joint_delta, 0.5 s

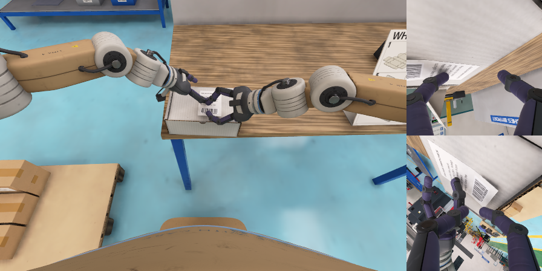R joints 74 35 -90 106 -27 -16 -55, 459 -20 115, 39 71 -58, -81 -3 -58, 15, tips 0 -16 145, 0 15 145. L joints 81 19 -92 78 -36 -12 -12, 554 9 103, 45 -56 -69, 85 50 15, 74, tips 0 43 145, 0 -47 146. Torso joints 482. Base. Head 0 57. Camera 90 -1 537, 54 0 -84, 0 -100 0

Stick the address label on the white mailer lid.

R559432512332359717651501t500499500i500500501 L494496492496507483492479t500500500i500514500 T501 B500500500
